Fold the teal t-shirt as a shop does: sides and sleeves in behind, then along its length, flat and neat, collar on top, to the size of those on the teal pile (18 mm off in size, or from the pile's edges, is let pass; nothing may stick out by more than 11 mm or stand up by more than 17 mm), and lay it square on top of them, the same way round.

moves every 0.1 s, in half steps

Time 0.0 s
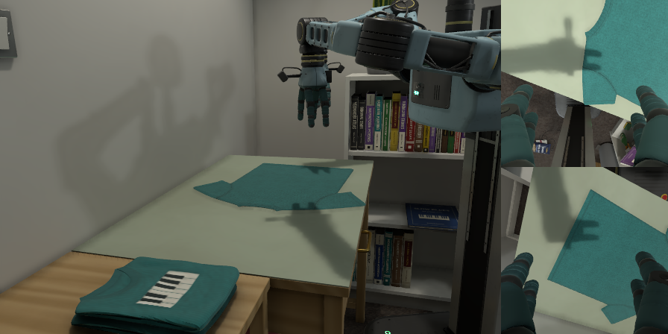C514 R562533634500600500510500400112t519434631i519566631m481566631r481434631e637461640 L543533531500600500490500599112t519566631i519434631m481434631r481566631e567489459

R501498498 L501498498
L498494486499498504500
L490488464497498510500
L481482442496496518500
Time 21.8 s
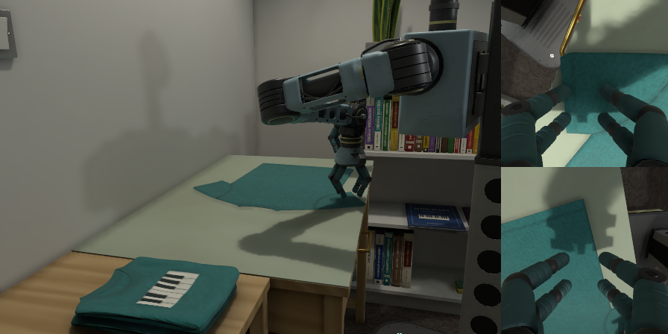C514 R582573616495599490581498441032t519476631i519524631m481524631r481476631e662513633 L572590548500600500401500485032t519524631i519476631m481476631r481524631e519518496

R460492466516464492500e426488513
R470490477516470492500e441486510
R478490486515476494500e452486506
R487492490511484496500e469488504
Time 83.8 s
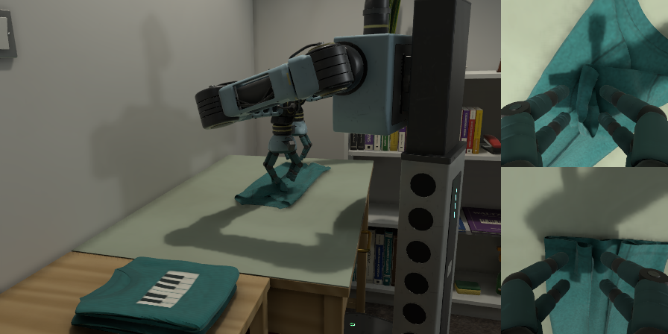C514 R543584647500600500592500461035t519474631i519526631m481526631r481474631e618513650 L525583569500600500403500474034t519525631i519475631m481475631r481525631e483521506

hold
R501504498 L500506497
R501510498 L498512496
R501516498 L498520496
R498520499 L496524495
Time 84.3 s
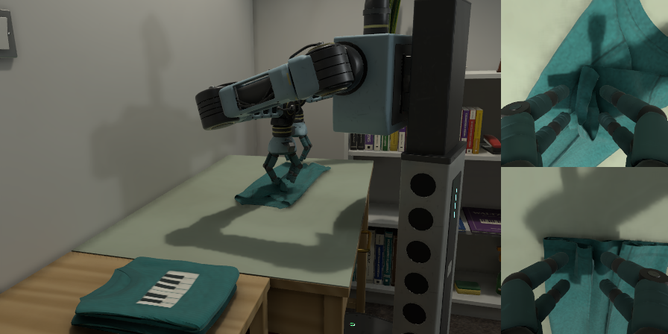C514 R543586647500600500592500461035t519474631i519526631m481526631r481474631e617514649 L525585569500600500403500474034t519525631i519475631m481475631r481525631e483522506

R498524499 L496528495
R498524499 L495528496
R500522497 L497526498
R500518497 L497522498
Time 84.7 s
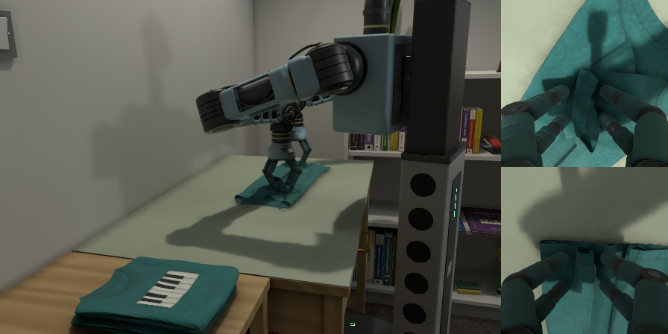C514 R542590647500600500592500461035t519474631i519526631m481526631r481474631e617515649 L524589569500600500403500474034t519525631i519475631m481475631r481525631e483524505

L500514497
L500508497
hold
hold
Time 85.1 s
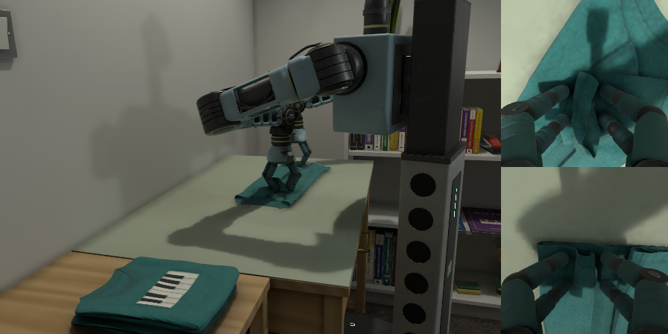C514 R542591647500600500592500461035t519474631i519526631m481526631r481474631e616516649 L524591569500600500403500474034t519525631i519475631m481475631r481525631e484525505

hold
Rt500505500i500494500m500495500r500505500 Lt500495500i500505500m500505500r500495500
hold
Rt500505500i500494500m500495500r500505500 Lm500505500r500495500
Rt500505500i500494500m500495500r500505500 Lt500495500i500505500m500505500r500495500
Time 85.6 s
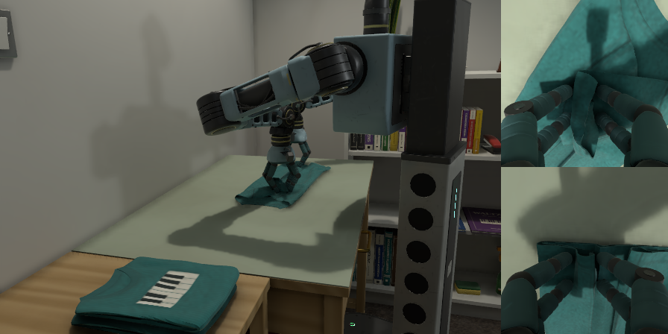C514 R542591647500600500592500461025t519479631i519521631m481522631r481478631e616516649 L524591569500600500403500474025t519520631i519479631m481480631r481521631e484525505

Rt500505500i500494500m500495500r500505500 Li500505500m500505500r500495500
Rt500505500i500494500m500495500r500505500 Lt500495500i500505500m500505500r500495500
Rt500505500i500494500m500495500r500505500 Lt500495500i500505500m500505500r500494500
Rt500505500i500494500m500495500r500505500 Lt500495500i500505500m500505500r500494500
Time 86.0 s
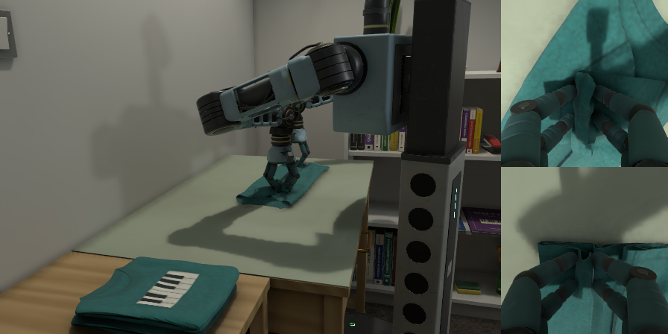C514 R542591647500600500592500461013t519485631i519514631m481516631r481484631e616516649 L524591569500600500403500474014t519515631i519485631m481485631r481516631e484525505

Rt500505500i500494500m500495500r500505500 Lt500495500i500505500m500505500r500494500
Rt500505500i500494500m500495500r500505500 Lt500495500i500505500m500505500r500494500
Rt500505500i500494500m500495500r500505500 Lt500495500i500505500m500505500r500494499
Rt500505500i500494500m500495500r500505500 Lt500495500i500505500m500505500r500493499
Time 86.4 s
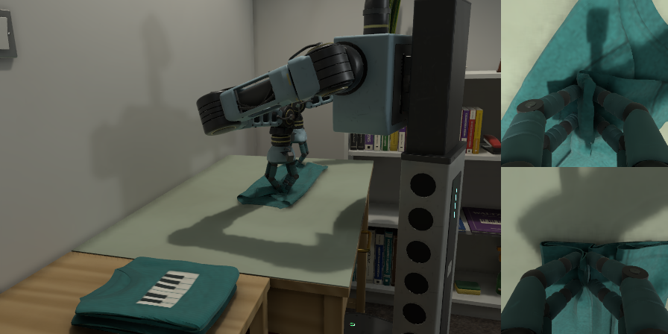C514 R542591647500600500592500461001t519491632i519508632m481511631r481489631e616516649 L524591569500600500403500474004t519509631i519489631m481490631r481511632e484525505

Rt500506500i500494500m500495500r500505500 Lt500495500i500506500m500506500
Rt500507499i500492499m500494500r500506500 Lt500494499i500506499m500506499r500494499
Rt500503498i500496498m500494499r500506499 Lt500493499i500508499m500508499r500493499
Rt500502498m500492499r500508499 Lt500498499i500504499m500508499r500497499
Rt500506498i500492497m500495498r500505498 Lt500488494i500520491m500519491r500481491
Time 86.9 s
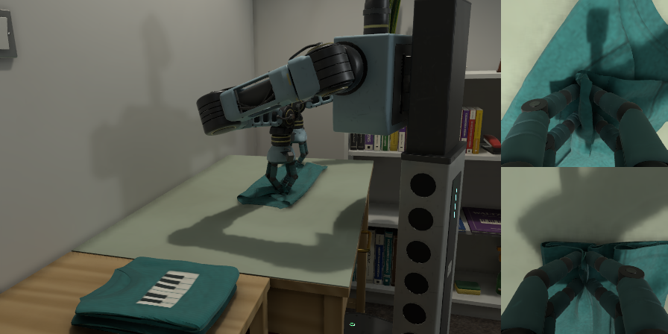C514 R542591647500600500592500461000t519491632i519508633m481509633r481491633e616516649 L524591569500600500403500474001t519507632i519489633m481492633r481511633e484525505

Rt500516493i500478489m500480489r500520489 Lt500477487i500535478m500533478r500466479
Rt500526486i500464477m500467477r500534477 Lt500470480i500544466m500542465r500457466
Rt500531479i500457465m500459467r500542466
Rr500541467
hold
hold
Rt500530480
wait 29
R498494499 L501490498500504500500
R498490499 L498478499500508500500
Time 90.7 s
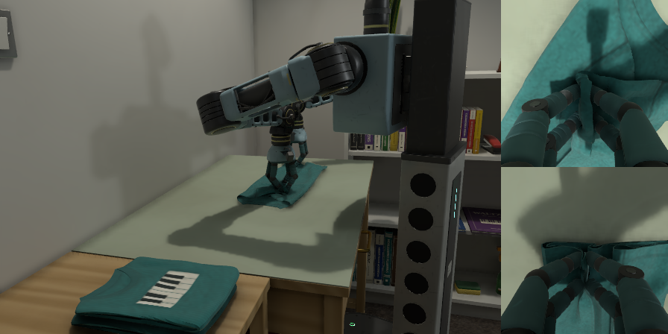C514 R542591647500600500592500461000t518493632i519507633m481508632r481492633e616516649 L524591569500600500403500475000t519506632i519491633m481493633r481510633e484525505

R496484499 L496466499500512500500
R494480501 L492460501502516501500
R490476503 L488456503500518500500
R488474503 L482452506500520500500
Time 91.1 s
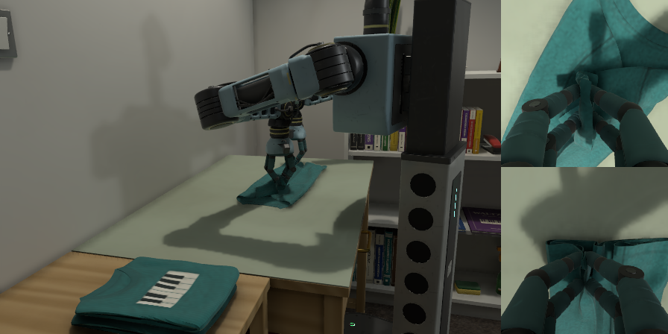C514 R541588648500600500592500461000t518493632i519507633m481508632r481492633e616515649 L522584569500600500401500484000t519506632i519491633m481493633r481510633e482522505

R486474505 L477452507500520500500
R484476505 L470452509500522500500
R479478507 L466452511500524500500
R477478507 L462454513500526500500
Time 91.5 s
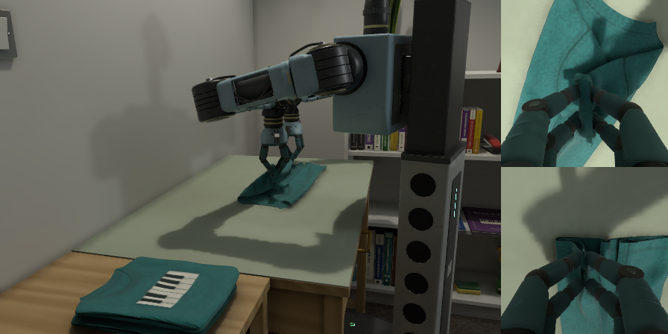C514 R538585649500600500592500461000t518493632i519507633m481508632r481492633e614514650 L518577571500600500400500496000t519506632i519491633m481493633r481510633e481517504

R474480508 L458456515500526500500
R473480509 L455458516500526500500
R471482511 L452460519502526501500
R469484511 L450462519502528501500
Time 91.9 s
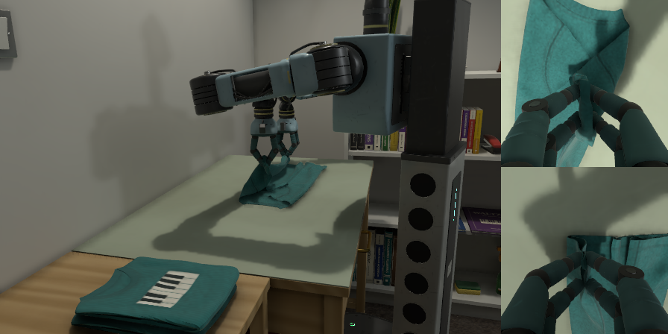C514 R534582651500600500592500461000t518493632i519507633m481508632r481492633e610514650 L510570574500600500401500510000t519506632i519491633m481493633r481510633e480513504

R469486511 L447464519500528500500
R466492511 L444466520500528500500
R466498511 L440472522500528500500
R467506513 L439480523502528501500
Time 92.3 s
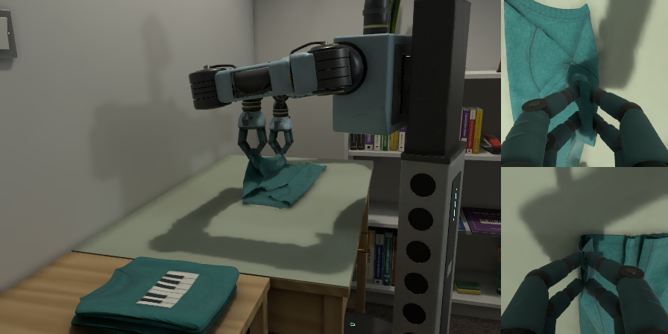C514 R528581653500600500592500461000t518493632i519507633m481508632r481492633e605514649 L501565578500600500403500526000t519506632i519491633m481493633r481510633e480510504

R469510511 L439492523502528501500
R471512511 L439504523502526501500m500541466
R473514509 L442514523502524501500
R474516508 L444518520502524501500
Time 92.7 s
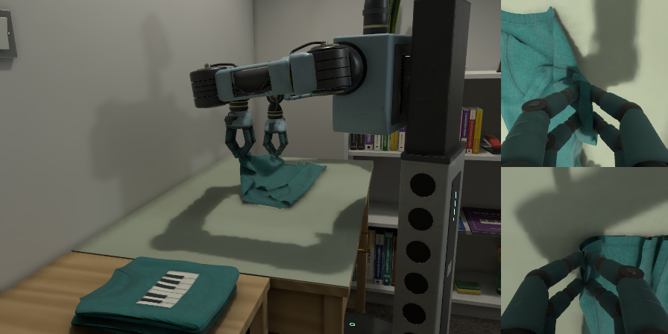C514 R524583655500600500592500461000t518493632i519507633m481508632r481492633e600516648 L491566582500600500408500539000t519506632i519491633m481493633r481510633e480509506

R477518507 L448520518502524501500
R479518507 L451522517502522501500
R482516506 L456522517502520501500
R484516505 L461522515500518500500
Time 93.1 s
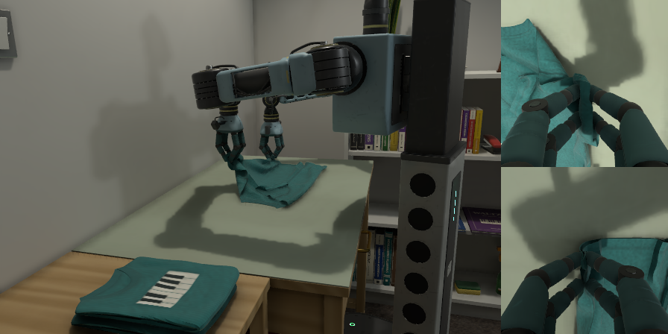C514 R520586657500600500592500461000t518493632i519507633m481508632r481492633e595517647 L483570585500600500414500550000t519506632i519491633m481493633r481510633e481510508

R486516505 L466522511499518502500
R490514503 L471520511500516503500
R493510502 L481514505
hold
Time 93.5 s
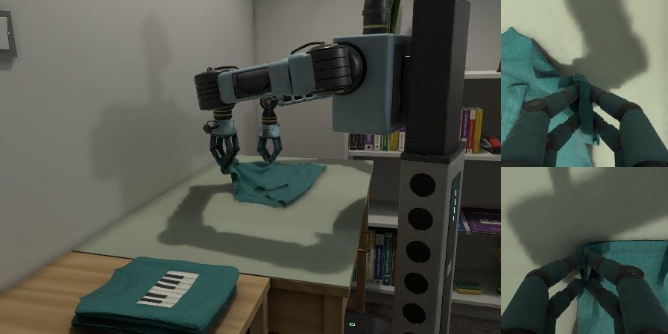C514 R518589657500600500592500461000t518493632i519507633m481508632r481492633e593518646 L479573587500600500418500557000t519506632i519491633m481493633r481510633e482511511

hold
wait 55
L501500498
R498500499 L496504502501504498500
R494500501 L492510504501508498500
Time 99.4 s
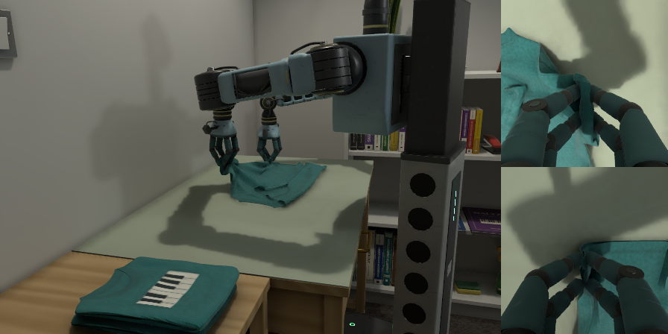C514 R518589658500600500592500461000t518493632i519507633m481508632r481492633e593518646 L478573587499600500418500557000t519506632i519491633m481493633r481510633e482511511

R489502504 L485514506500512500500
R485502506 L481518508500514500500
R482504506 L477520510500516500500
R482504506 L476522512500518500500
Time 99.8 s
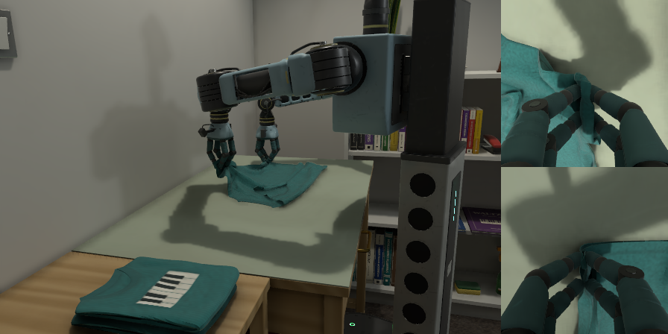C514 R516589659500600500592500461000t518493632i519507633m481508632r481492633e590519645 L476576589500600500422500563000t519506632i519491633m481493633r481510633e483513513

R482504506 L476524512502520501500
R479502507 L476526512502520501500
R481502508 L477524510502518501500
R482502506 L480522510502518501500
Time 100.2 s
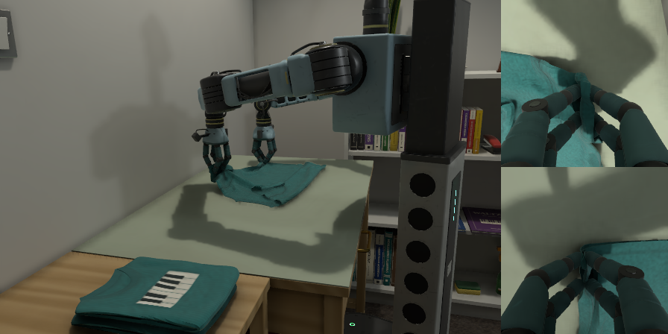C514 R513590660500600500592500461000t518493632i519507633m481508632r481492633e586519643 L472580591500600500430500571000t519506632i519491633m481493633r481510633e485514516

R485504506 L481520508500516500500
R488502503 L484516508500514500500
L489510504
R496500499
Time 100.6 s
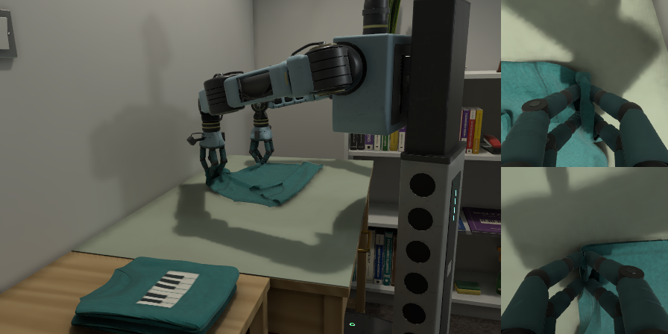C514 R510591661500600500592500461000t518493632i519507633m481508632r481492633e583519641 L469583593501600500435501576000t519506632i519491633m481493633r481510633e487515519

hold
hold
L500498497502500501500
hold
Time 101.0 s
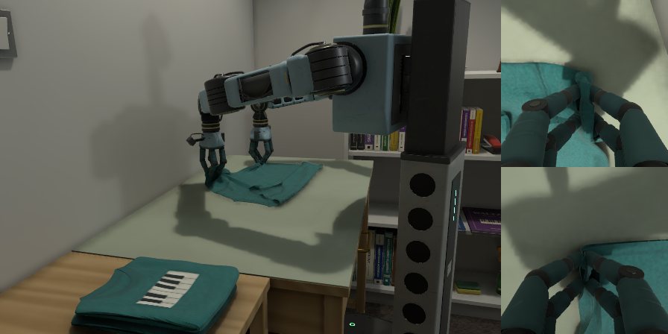C514 R510591661500600500592500461000t518493632i519507633m481508632r481492633e583520641 L468583593500600500436500577000t519506632i519491633m481493633r481510633e487515519

hold
hold
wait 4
R504494498 L508490496500496500500
R505488496 L515482494500490500500
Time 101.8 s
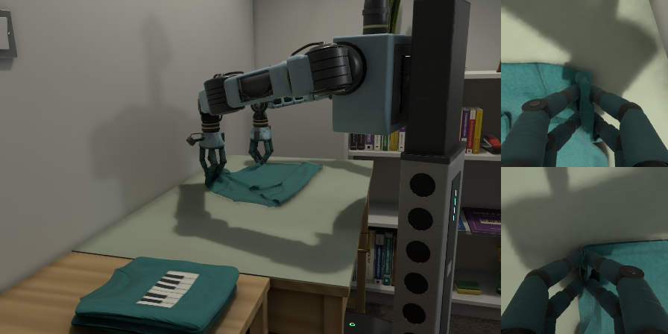C514 R510591661500600500592500461000t518493632i519507633m481508632r481492633e583520641 L468583593500600500435500576000t519506632i519491633m481493633r481510633e487515519

R506484495 L521472489500484500500
R508482493 L527468488500480500500
R511480493 L532464485500478500500
R512480494 L536464483500476500500
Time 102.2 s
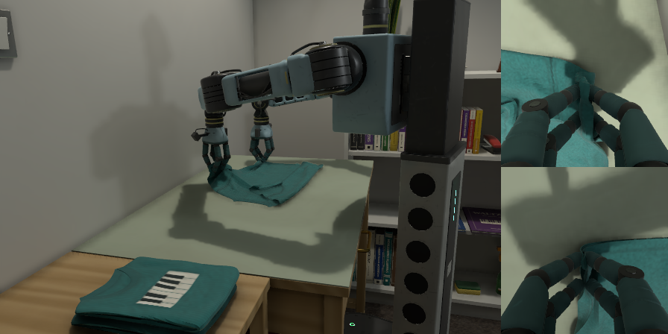C514 R511589661500600500592500461000t518493632i519507633m481508632r481492633e584519642 L472578591500600500428499569000t519506632i519491633m481493633r481510633e485513516

R515480494 L540466481500474500500
R516480492 L546466480498472499500
R519480492 L549466480498470499500
R520480490498500499500 L553468478498470499500
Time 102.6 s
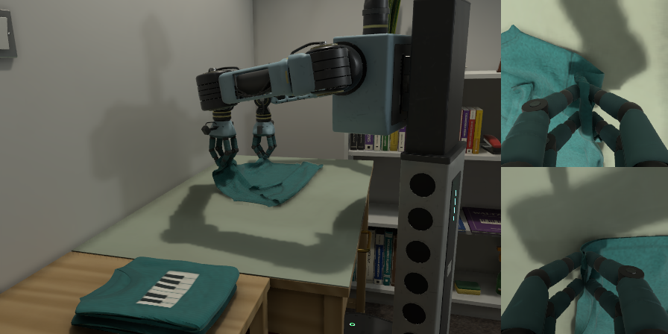C514 R513586660500600500592500461000t518493632i519507633m481508632r481492633e588517644 L479573589499600500418499558000t519506632i519491633m481493633r481510633e483511512

R521482489e518486509 L555470475500468500500
R523484487 L559474473501468498500
R525488487 L562486472501466498500
R525494487 L565498472500466497500
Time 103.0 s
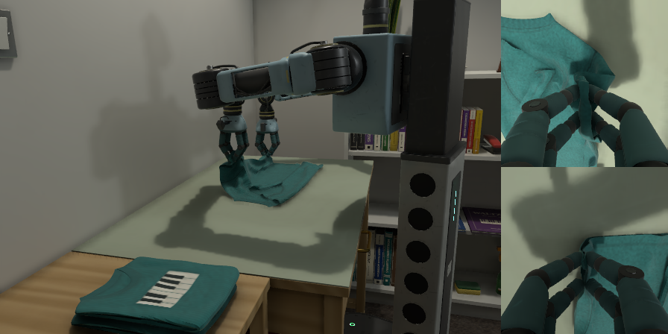C514 R517583658500600500592500461000t518493632i519507633m481508632r481492633e592515646 L488569585499600501409499542000t519506632i519491633m481493633r481510633e481510508

R527500488 L564512474498466499500
R525504487 L561520474498466499500
R525506487 L557524476498466499500
R524508488 L554526476500466500500e501512496
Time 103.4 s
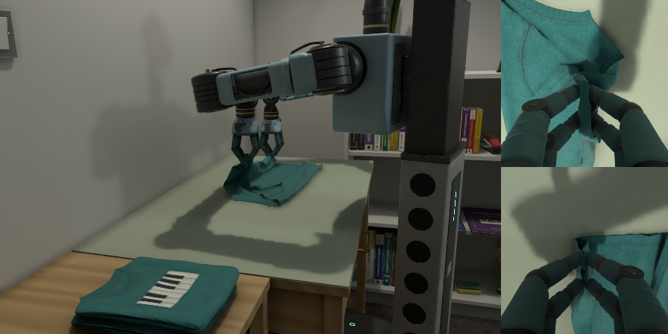C514 R521584657500600500592500461000t518493632i519507633m481508632r481492633e596515647 L498571581499600500403499524000t519506632i519491633m481493633r481510633e481512507

R523510490 L550528478500466500500
R520510490 L546532480501468498500
R517512491 L542534482501468498500
R517514491 L538534484501470498500
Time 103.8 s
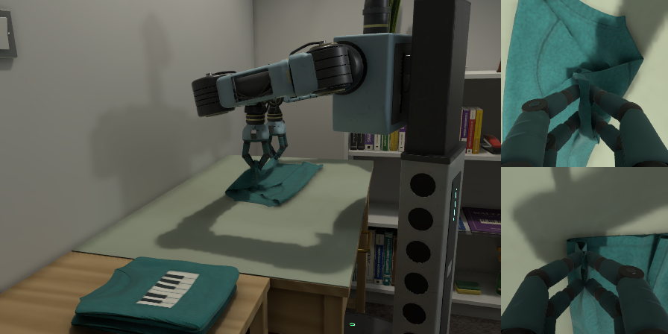C514 R524585655500600500592500461000t518493632i519507633m481508632r481492633e599516648 L505576578499600500400499506000t519506632i519491633m481493633r481510633e481515506

R515514491 L535536484498472499500
R512514491 L528538487498472499500
R509514495 L523538490500474500500
R508514496 L516536492500476500500
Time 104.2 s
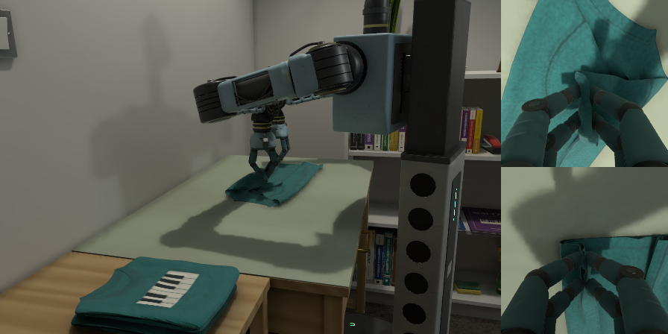C514 R526588654500600500592500461000t518493632i519507633m481508632r481492633e601516648 L510583576500600500400500490000t518506632i519491633m481493633r481510633e482519506

R505514496 L512534494501480498500
R504512498 L506530495500482500500
R502508497 L504520495
L502510497
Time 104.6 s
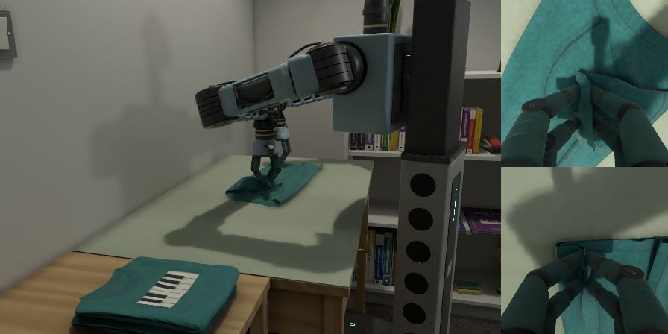C514 R527590654500600500592499461000t518493632i519507633m481508632r481492633e601517648 L512588576500600500402500480000t518506632i519491633m481493633r481510633e483521506

hold
hold
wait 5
R501498498504500505500 L503500500499498507500
R501498498505500509500 L504500498498498516500
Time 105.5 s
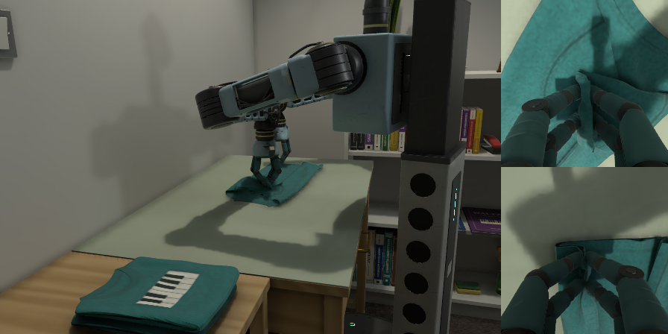C514 R527591654500600500592500461000t518493632i519507633m481508632r481492633e601517648 L512588576499600500402499479000t518506632i519491633m481493633r481510633e483522506

R502498497506500515500 L508498499496498525500
R502498497506500518500 L508498499495500529500
R502498497508500519500 L510498500493500532500
R502498497508500519500 L510498500493500535500
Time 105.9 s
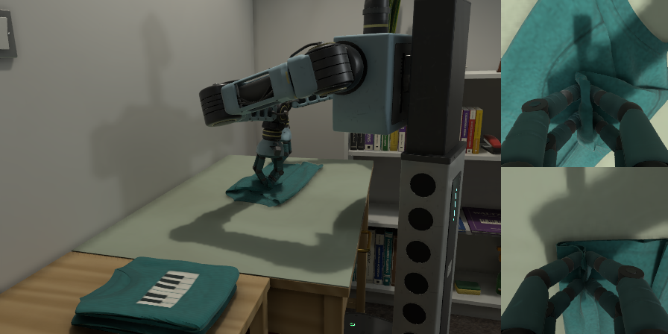C514 R527590654491600504592510462000t518493632i519507633m481508632r481492633e606517649 L513588576485599497403485479000t518506632i519491633m481494633r481510633e485521512

R502498497508500519500 L508500499492500537500
R502498497508500519500 L510500497492500537500
R502498497508500519500 L508500499493500532500
R502498497505500516500 L508498499495500526500
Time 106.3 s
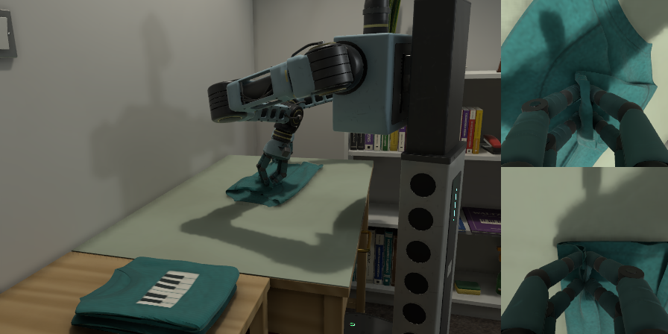C514 R527590654481598508590521462000t518493632i519507633m481508632r481492633e611517649 L514588576466594492408465481000t519506632i519491633m481494632r481510633e489520520

R502498497504500511500 L506498499496500518500
hold
hold
R500498497 L500500497500500503500
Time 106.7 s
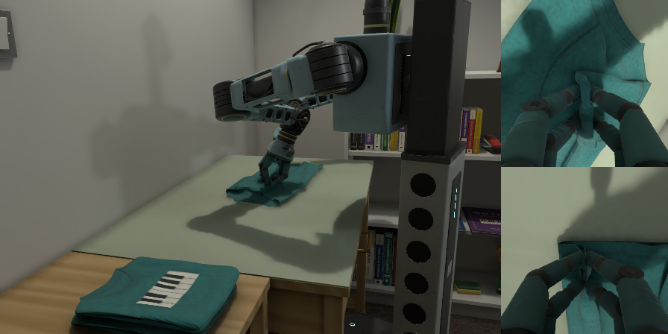C514 R527590654476597510589526463000t518493632i519507633m481508632r481492633e614517649 L514588576459591491411458481000t519506632i519491633m481494632r481510633e491520523

hold
hold
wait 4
Rt500528482i500460468m500462470r500539469 Lt500472481i500540469m500538469r500459469
Rt500514491i500476484m500477485r500523484 Lt500486491i500525484m500522484r500475484
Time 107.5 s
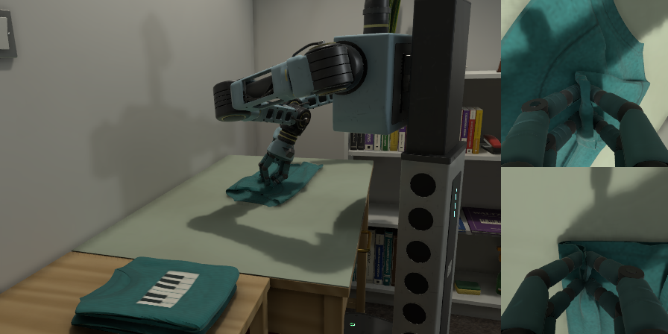C514 R527590654476597510589526463000t518493632i519507633m481508632r481492633e614517649 L514588576458590491412457481000t519506632i519491632m481494632r481510633e491520523

Rt500493498i500503496m500503496r500497496 Lt500508498i500499496m500496496r500501496
Rt500483500i500518499m500517499r500484499 Lt500518500i500485499m500482499r500515499
Rt500481500i500520499m500519500r500482500 Lt500520500i500482499m500480499r500517499
Li500484501m500483501
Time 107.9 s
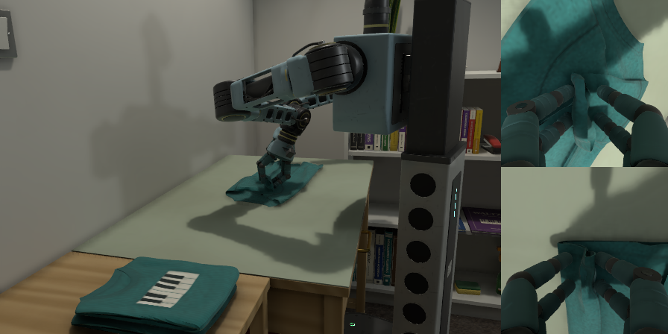C514 R527590654476597510589526463029t518476631i519522631m481522631r481478631e614517649 L514588576458590491412457481030t519524631i519478631m481478631r481522631e491520523

Rt500496500i500507500m500506500r500494500 Lt500504500i500493500m500493500r500506500
Rm500501500 Li500498500m500499500r500501500
hold
R502498497i500499500 L504498498t500499500
R505498496 L506498499
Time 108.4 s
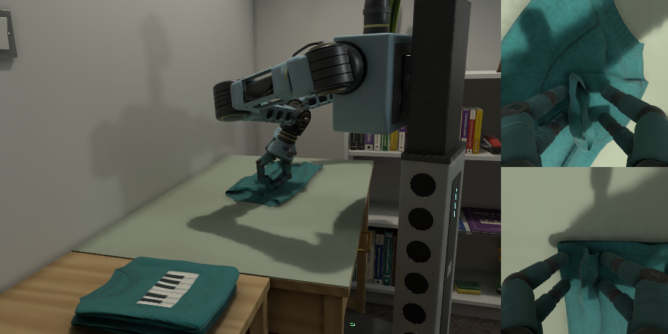C514 R527590654476597510589526463035t518475631i519526631m481525631r481475631e614517649 L514588576458590491412457481035t519525631i519474631m481475631r481525631e491520523

R506498495 L508496499
R508498496
R506498495 L507496498
R506498495 L507498498
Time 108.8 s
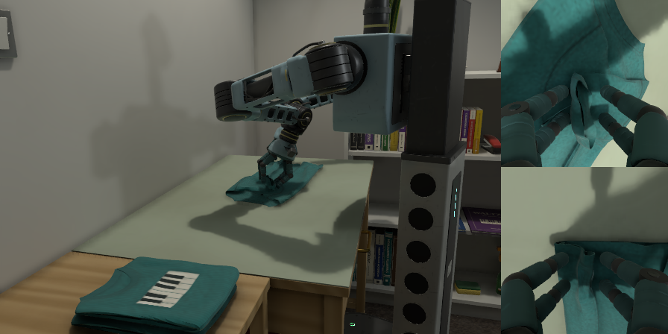C514 R528590654476597510589526463034t518475631i519525631m481525631r481475631e615516649 L515588576458590491412457481035t519525631i519474631m481475631r481525631e491520524

R506498495 L508498499
R506498495 L507498501
R506496495 L507496501
R506496495
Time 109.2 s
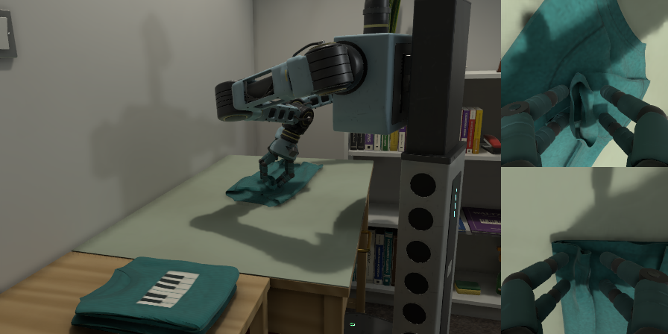C514 R529590653476597510589526463034t518475631i519525631m481525631r481475631e616516649 L516587577458590491412457481035t519525631i519474631m481475631r481525631e492520524

L504498498
R502494497 L502496497
R501486498 L501486498
R501474498 L501474498
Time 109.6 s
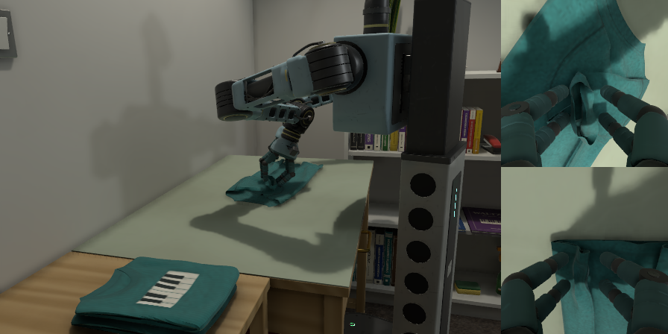C514 R529589653476597510589526463034t518475631i519525631m481525631r481475631e616516649 L517586577458590491412457481035t519525631i519474631m481475631r481525631e492520525

R501462498 L501462498
R500450497 L500452497
R500440497 L500442497
R502436494498500499500 L498436496500504497500
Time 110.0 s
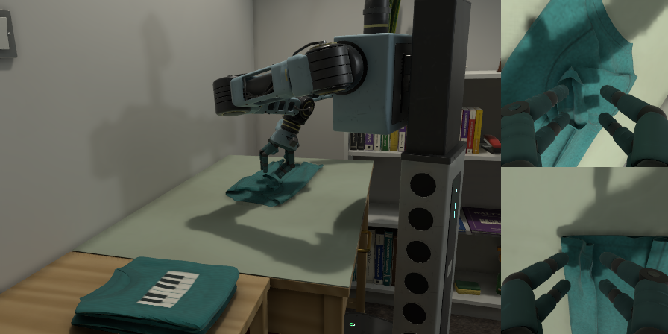C514 R529581653476597510589526463034t518475631i519525631m481525631r481475631e617514649 L517578577458591491411457481035t519525631i519474631m481475631r481525631e491517524

R510438490498500493500 L495440491499514489500
R517444485496500489500 L493446487499526482500
R518446481495500486500 L489452481498534476500
R520448478494500485500 L488454480498536473500
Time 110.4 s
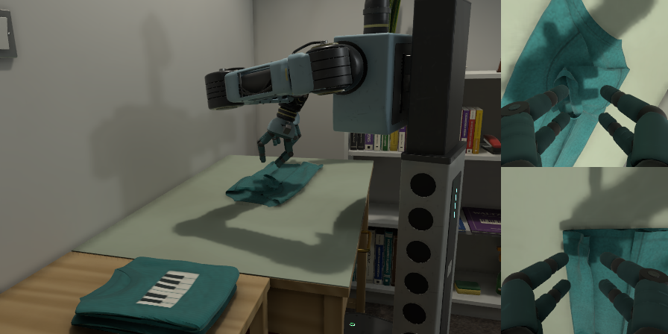C514 R532572651481598508590520462034t518475631i519525631m481525631r481475631e618511650 L516570575467594496406467494035t519525631i519474631m481475631r481525631e487513519

R522448479494500485500 L486454479497538472500
R522448479492500484500 L488454480497538472500
R522448479492500484500 L488454480497538472500
R522450479494500482500 L489456481498538473500
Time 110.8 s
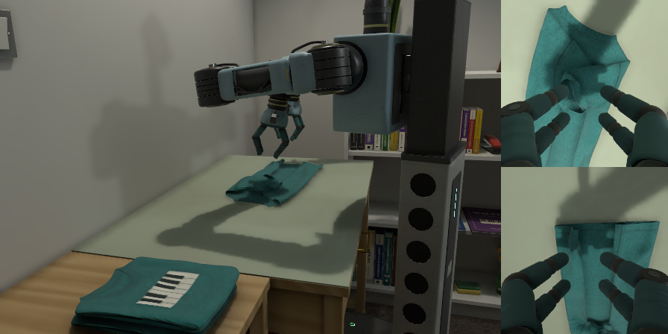C514 R535564648489599504592511461034t518475631i519525631m481525631r481475631e618509650 L514563572481598499403482515035t519525631i519474631m481475631r481525631e482510510

R522450479494500485500 L488456483498536473500
R520452480494500485500 L488458483497534475500
R519454482495500486500 L488460483497532475500
R515462484495500486500 L491466485498528480500
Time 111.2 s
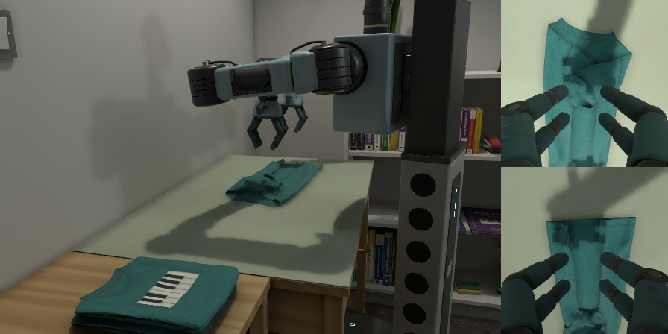C514 R539557645497600501592503461034t518475631i519525631m481525631r481475631e616507650 L512556570496600500406496533035t519525631i519474631m481475631r481525631e479508503

R511474489 L495478491500518487500
hold
hold
hold
hold
